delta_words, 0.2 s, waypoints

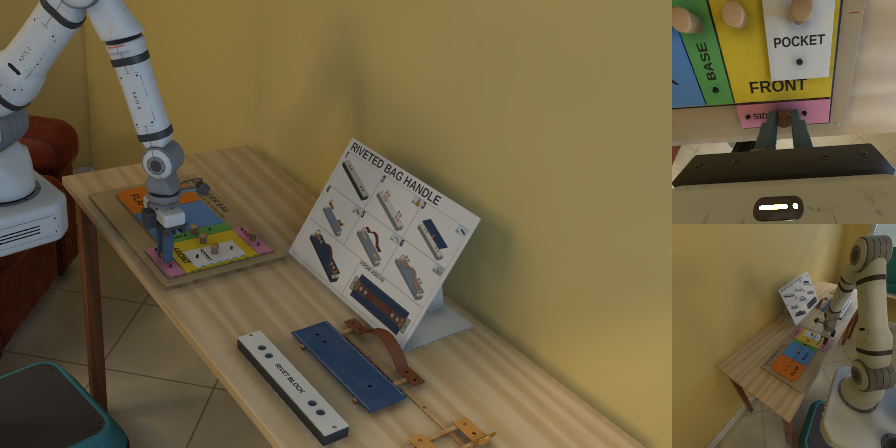R -291 921 1510, 0 100 -1, 58 -1 -82, 17. Camera 955, 4 47 88, 100 -9 0

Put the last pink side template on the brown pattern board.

R open 10
